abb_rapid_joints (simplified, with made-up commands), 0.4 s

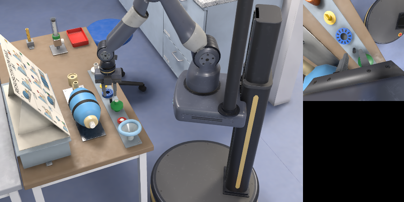R joints -12 40 99 0 40 -90, 459 89 59, 0 0 -100, -98 -21 0, 34. Torso joints 507. Base. Camera 36 1440 1214, 13 -75 -65, -99 -17 -1
MoveAbsJ [-12.4,40.4,99.1,0.4,40.4,-89.8], v10, fine, tool0;
g_MoveTo 34.2;
Set_torso [506.6];
Set_base [0.0,0.0,0.0];

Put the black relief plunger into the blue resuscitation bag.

MoveAbsJ [-12.6,41.3,99.6,0.4,39.1,-89.7], v10, fine, tool0;
g_MoveTo 22.3;
